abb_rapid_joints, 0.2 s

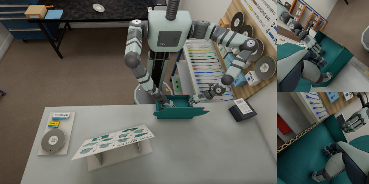R joints 99 7 31 91 -5 -1 -93, 467 21 874, 16 0 -99, 5 100 1, 62, tips 11 3 104, 16 78 105, 3 76 105, -11 77 102. L joints 104 54 48 102 24 -24 -128, 455 202 941, 11 -3 -99, -2 100 -3, 25, tips 12 -21 104, 17 -58 105, 4 -59 105, -11 -60 102. Torso joints 832. Base. Camera 909 -198 1874, -50 0 -86, 0 100 0
T_ROB_R: MoveAbsJ [99.2,6.9,31.5,91.3,-5.5,-1.0,-93.2], vmax, fine, tool0;
T_ROB_R: g_MoveTo 61.6;
T_ROB_R: Set_thumb [10.6,2.8,104.0];
T_ROB_R: Set_index [16.1,77.7,104.5];
T_ROB_R: Set_middle [2.9,76.3,105.4];
T_ROB_R: Set_ring [-10.5,76.7,102.1];
T_ROB_L: MoveAbsJ [103.9,54.4,47.8,101.6,24.4,-23.6,-128.3], vmax, fine, tool0;
T_ROB_L: g_MoveTo 24.9;
T_ROB_L: Set_thumb [12.4,-21.2,104.1];
T_ROB_L: Set_index [17.3,-58.4,105.0];
T_ROB_L: Set_middle [3.6,-59.0,105.1];
T_ROB_L: Set_ring [-10.9,-59.6,101.7];
Set_torso [831.8];
Set_base [0.0,0.0,0.0];

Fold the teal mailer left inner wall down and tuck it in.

T_ROB_R: MoveAbsJ [97.8,6.8,30.9,90.1,-5.6,-1.5,-93.8], vmax, fine, tool0;
T_ROB_R: g_MoveTo 60.1;
T_ROB_R: Set_thumb [12.8,3.7,104.6];
T_ROB_R: Set_index [17.6,75.5,105.3];
T_ROB_R: Set_middle [2.9,76.5,105.4];
T_ROB_R: Set_ring [-10.5,76.9,102.1];
T_ROB_L: MoveAbsJ [103.3,54.2,47.4,100.6,24.0,-24.2,-128.9], vmax, fine, tool0;
T_ROB_L: g_MoveTo 27.8;
T_ROB_L: Set_thumb [12.8,-18.4,104.5];
T_ROB_L: Set_index [17.3,-59.0,105.0];
T_ROB_L: Set_middle [3.6,-60.0,105.8];
T_ROB_L: Set_ring [-10.9,-59.5,101.7];
Set_torso [831.0];
Set_base [0.0,-0.1,0.0];
